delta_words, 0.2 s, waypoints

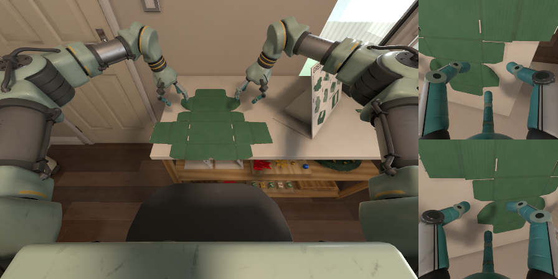R 160 366 535, -24 96 14, -83 -27 48, 74, tips 0 -45 147, 39 22 147, -39 22 147. L -143 377 533, 24 96 14, -83 28 -48, 73, tips 0 45 147, 39 -22 147, -38 -22 147. Base. Head 0 52. Camera 490, 0 79 62, 100 0 0

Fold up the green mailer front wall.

R down 19 tipaway 0 close 1t500499500i500500500m500500500 L left 1 down 23 away 1 open 1t500500500i500499500m500500500 B500500500 E500500
